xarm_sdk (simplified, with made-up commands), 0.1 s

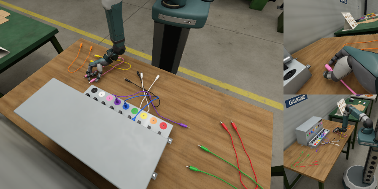R 549 -317 833, 82 8 -56, 10 -99 0, 16, tips 15 25 124, 15 69 125, 6 44 74. Camera 929 135 1447, -51 -20 -83, -35 94 -1
arm.set_servo_cartesian([549.1, -316.8, 833.3, 179.6, -55.9, 6.1])
arm.set_gripper_position(145)
arm.move_thumb(15.1, 24.8, 123.8)
arm.move_index(15.2, 68.7, 125.1)
arm.move_middle(6.1, 43.6, 74.0)

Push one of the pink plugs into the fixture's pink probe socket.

arm.set_servo_cartesian([551.9, -310.6, 832.2, 179.6, -55.9, 6.6])
arm.set_gripper_position(111)
arm.move_thumb(15.1, 27.8, 123.8)
arm.move_index(15.2, 64.7, 125.1)
arm.move_middle(6.1, 43.6, 75.0)
